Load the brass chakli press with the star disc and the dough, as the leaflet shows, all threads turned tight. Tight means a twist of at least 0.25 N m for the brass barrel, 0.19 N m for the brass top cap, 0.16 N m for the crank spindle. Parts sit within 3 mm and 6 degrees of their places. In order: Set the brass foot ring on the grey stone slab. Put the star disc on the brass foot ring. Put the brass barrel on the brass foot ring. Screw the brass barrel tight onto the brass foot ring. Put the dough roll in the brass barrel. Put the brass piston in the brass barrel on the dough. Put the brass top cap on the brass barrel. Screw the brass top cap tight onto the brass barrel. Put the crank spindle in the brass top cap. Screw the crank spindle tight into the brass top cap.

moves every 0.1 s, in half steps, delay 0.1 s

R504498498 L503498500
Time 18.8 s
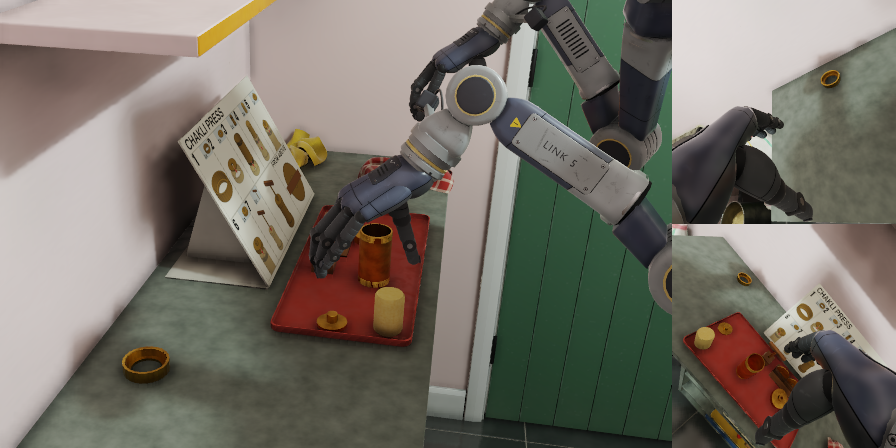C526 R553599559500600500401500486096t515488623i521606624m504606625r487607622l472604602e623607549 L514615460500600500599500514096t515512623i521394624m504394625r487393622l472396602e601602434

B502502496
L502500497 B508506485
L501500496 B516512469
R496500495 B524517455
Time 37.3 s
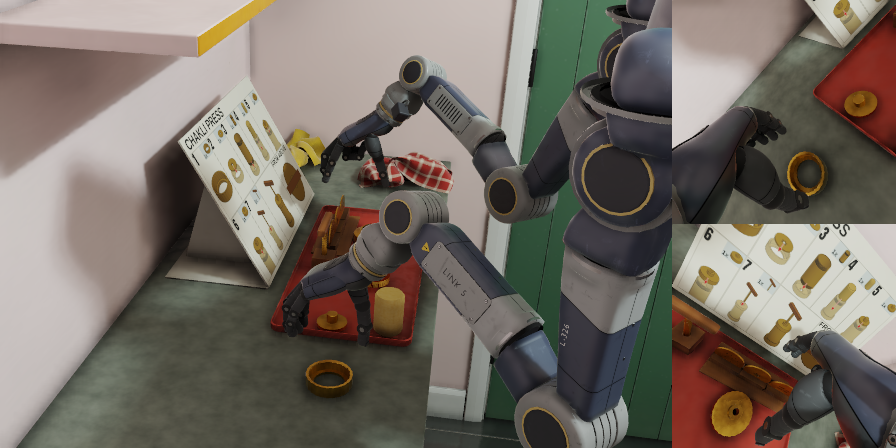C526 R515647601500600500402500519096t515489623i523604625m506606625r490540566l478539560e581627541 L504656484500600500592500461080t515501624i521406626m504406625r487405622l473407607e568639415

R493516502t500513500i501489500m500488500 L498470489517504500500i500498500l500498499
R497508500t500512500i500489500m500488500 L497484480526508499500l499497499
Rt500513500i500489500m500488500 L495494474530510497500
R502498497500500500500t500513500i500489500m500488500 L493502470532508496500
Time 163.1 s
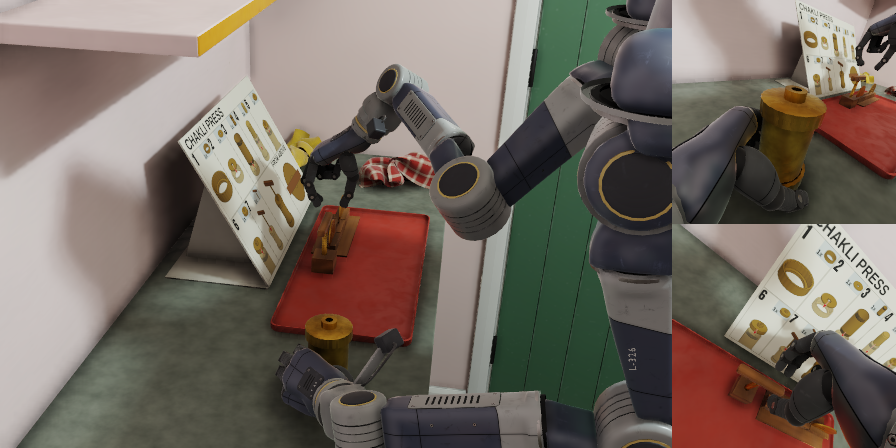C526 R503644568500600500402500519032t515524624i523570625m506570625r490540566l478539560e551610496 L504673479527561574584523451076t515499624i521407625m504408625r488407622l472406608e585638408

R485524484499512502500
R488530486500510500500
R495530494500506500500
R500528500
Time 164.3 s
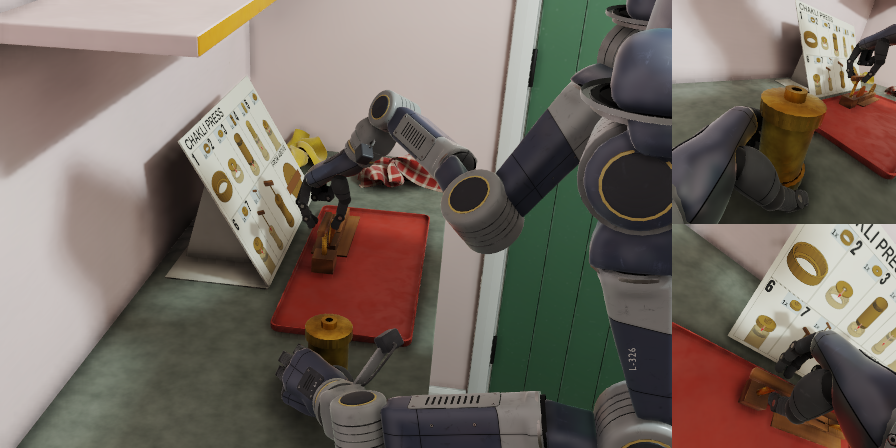C526 R500653566500600500403500526025t515527624i523567625m506567625r490540566l478539560e555613493 L504673479527561574584523451076t515499624i521407625m504408625r488407622l472406608e585638408

Rt500503500i500496500m500496500
Rt500503500i500496500m500496500
Rt500503500i500496500m500495500
Rt500504500i500496500m500496500
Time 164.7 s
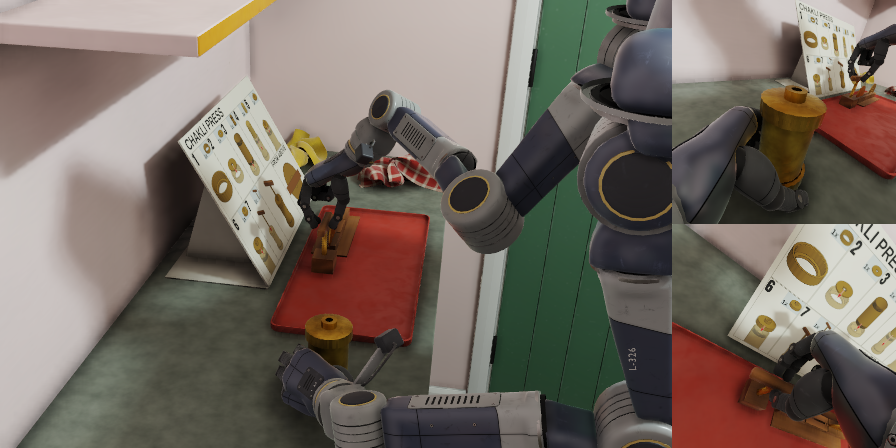C526 R500653566500600500403500526016t515531624i523563625m506562625r490540566l478539560e555613493 L504673479527561574584523451076t515499624i521407625m504408625r488407622l472406608e585638408

Ri500496500m500495500
Rt499499500i500495500m499500500
Ri500495500
Rt500504499i500499500m500498499
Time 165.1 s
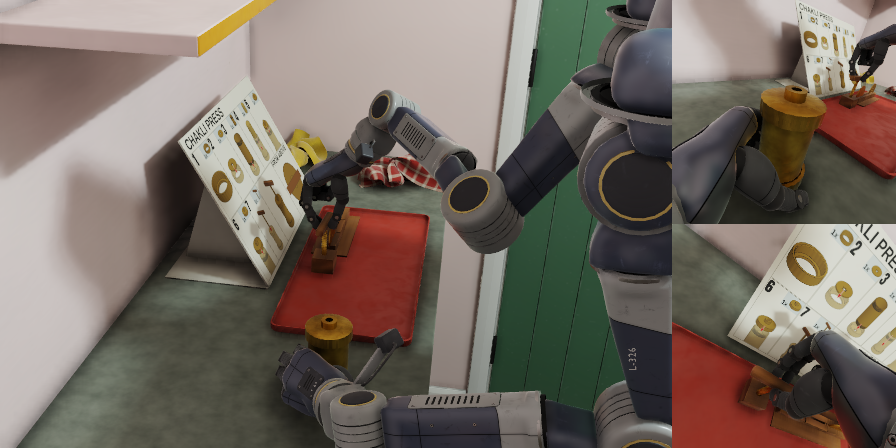C526 R500653566500600500403500526013t515531625i524558626m506559625r490540566l478539560e555613493 L504673479527561574584523451076t515499624i521407625m504408625r488407622l472406608e585638408

Rt501513497i499498499m500494498r500500498l501500498
Rt502519495i499496498m500492497r500500497
R503498500t502518494i499493497m500491497r500500497l501500497
R503486500t502517494i499491496m500490496r500500497
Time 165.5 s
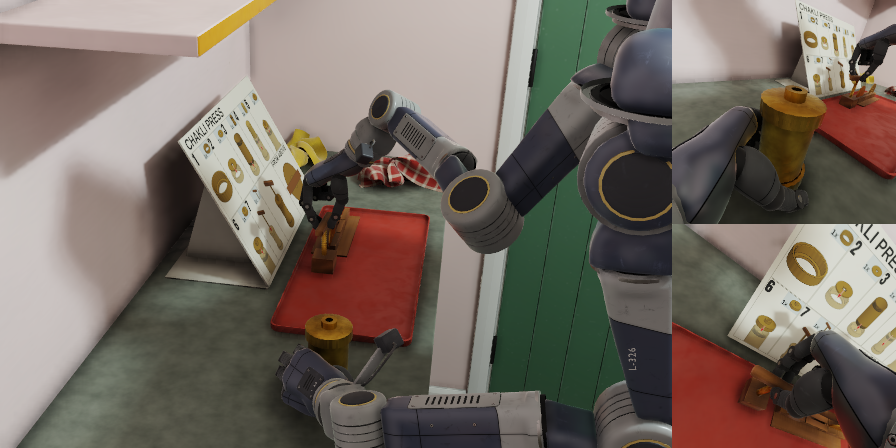C526 R500653566500600499403500526009t515535624i524559626m506559625r490540564l479539558e555613493 L504673479527561574584523451076t515499624i521407625m504408625r488407622l472406608e585638408

R502474501r500500497l501500497
R500470500i498491497r500500497e484484501
R501470498i498492497r500500497l500500498
R501468498r500500497l500500498
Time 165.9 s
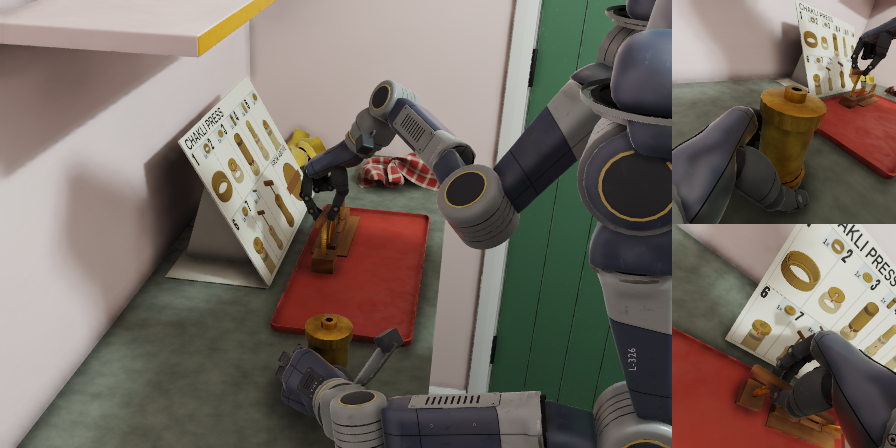C526 R500648566500600500403500526009t516534624i524558625m507558625r491540560l479539555e553611492 L504673479527561574584523451076t515499624i521407625m504408625r488407622l472406608e585638408

R503468500
R503470500r500501498l500501498
R503474500
R502484501
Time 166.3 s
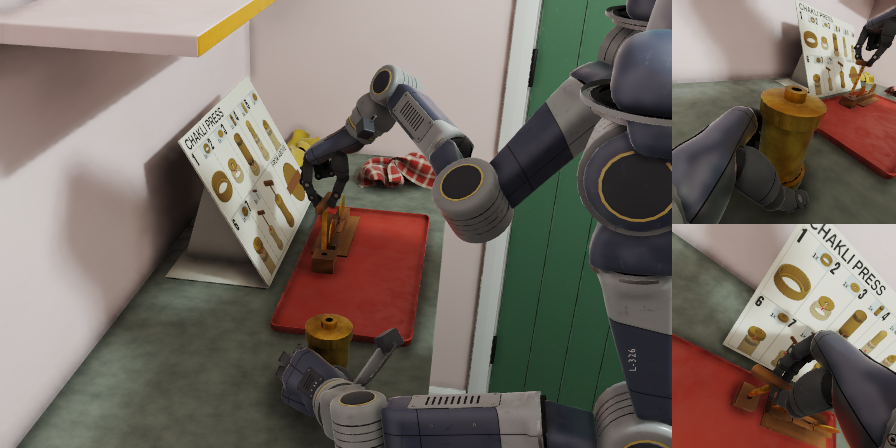C526 R500642566500600500403500526009t516534624i524558625m507558625r491540558l479540553e552609493 L504673479527561574584523451076t515499624i521407625m504408625r488407622l472406608e585638408

Rr499501499l500501499
R503498500
hold
Rr500502499l500501499
hold
R502488494500498500500 L502498497
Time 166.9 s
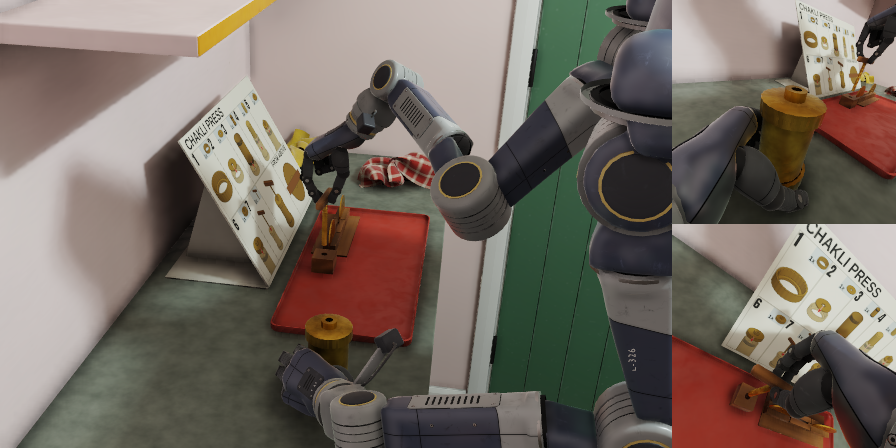C526 R500641566500600500403500526009t516534624i524558625m507558625r490542556l478542551e551609493 L504673479527561574584523451076t515499624i521407625m504408625r488407622l472406608e585638408

R503472482500492500500 L500498493
R503456462500486500500 L499498492t500490500i500508500m500509500r500507500l500508502
R505450436500480500500e501486468 Lt500486500i500512500m500512500r500511500l500512502
R504452416503478500500e510488453 Lt500487500i500512500m500512500r500511500l500512501
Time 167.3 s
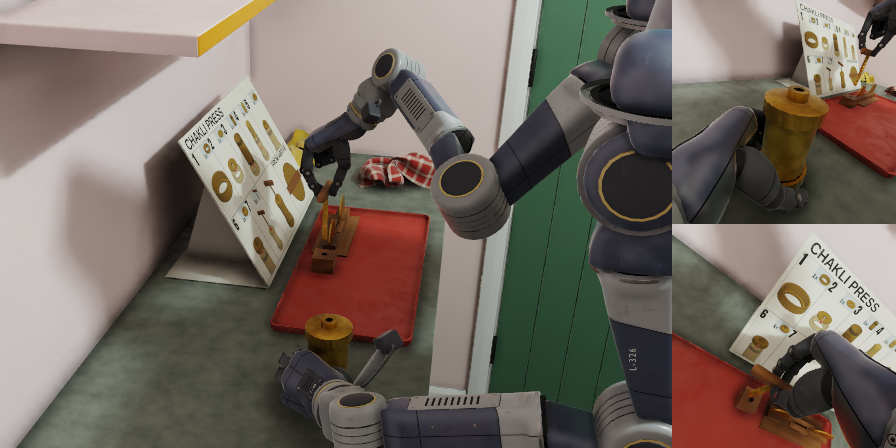C526 R501633558500600500401500516009t516534624i524558625m507558625r490543556l478542551e551607489 L504673478527561574584523451062t515492624i521414625m504414625r488413622l473414610e585638408

R504456406503478500500 Lt500495500i500501500m500501500r500505500l500502499
R505460402500478500500 L501500498t501482499i500505500m500504500
R505464399500478500500 Lt502468495i500512499m500507499r500504499
R505468399500480500500e531496448 Lt502466493i500515498m500510498
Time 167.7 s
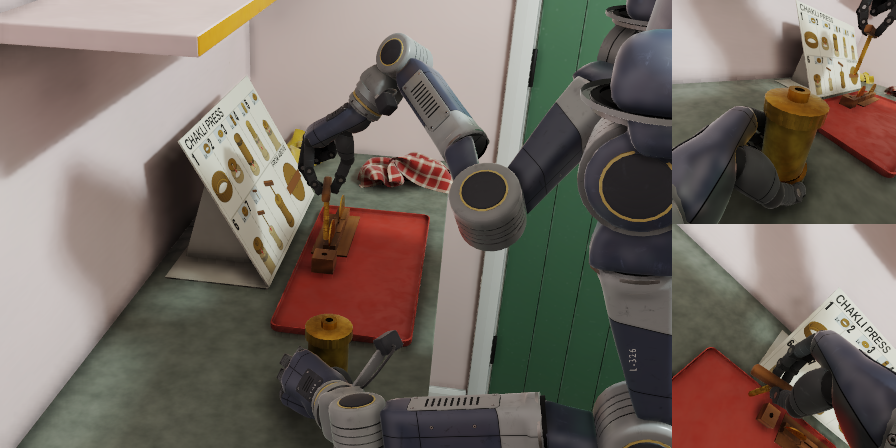C526 R501625540500600501400500502009t516534624i524558625m507558625r490543556l478542551e554606481 L504673477527561574584523451059t516490624i521417625m504414625r488417622l473417609e585638408

R506472400500480500500e532494449 Lt501464492i500518498m500513498r500505499l500502500
R505474399500480500500e534496453 Lm500514498l500504500
R506476398500480500500e538498456
R506478398500478500500e539498457
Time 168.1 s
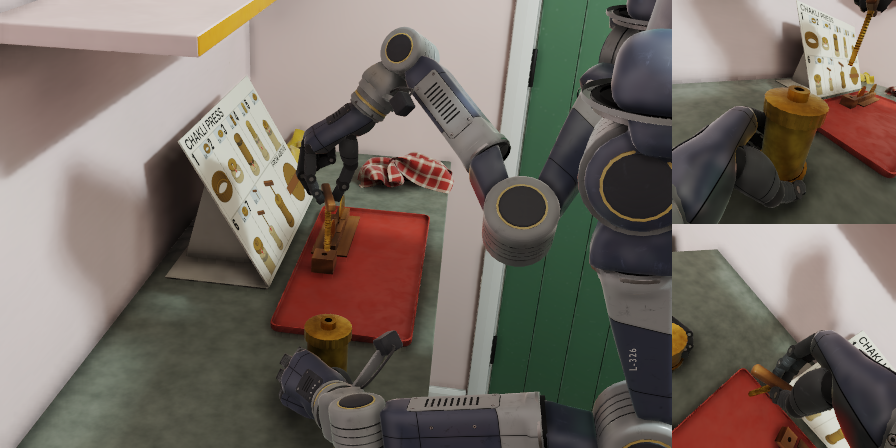C526 R502619514499600502401500485009t516534624i524558625m507558625r490543556l478542551e564606467 L504673477527561575584523451056t516489625i521418625m505416625r487418621l473420609e585638408

R506482398500478500500e540500462
R506486398500478500500e542500466
R506490398500478500500e543502469 Lt500465492m498509499r501505500
R505498402500476500500e541504475 Lt500466492i500517498m498508499
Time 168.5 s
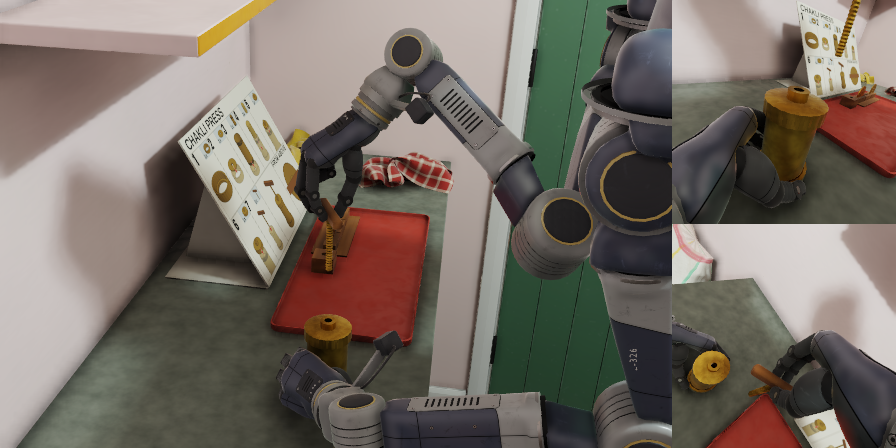C526 R502615492499600503405500468009t516534624i524558625m507558625r490543556l478542551e574606459 L504673477527561575584524451055t516488625i520418625m506418625r487418621l473420609e585638408

R506510410500476503500e540508482
R504522434499480502500 Lt500468493i500516498
R503530465500486500500
R503526490m499490495 L502500501t500469493
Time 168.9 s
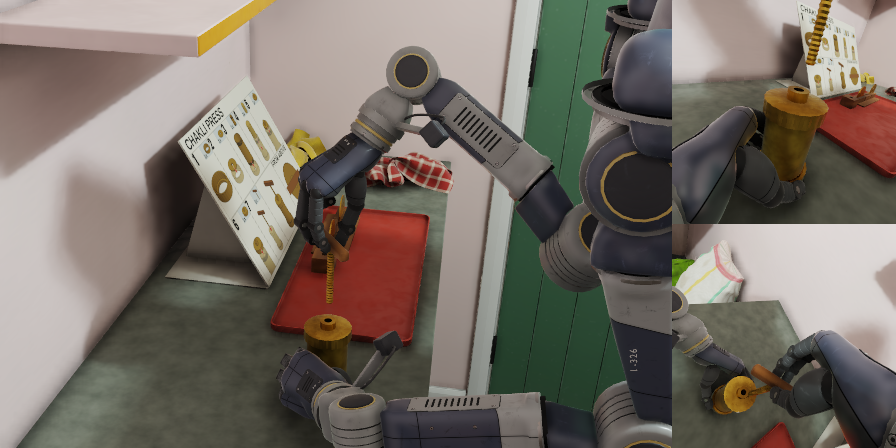C526 R503619477498600503410499455009t516534624i524558625m507558625r490543556l478542551e580608457 L504672477527561575584524451055t516488625i520418625m505418625r487418622l473420609e585638408

R503512500499498502500 Li501515498
Lt500470493
hold
hold
hold
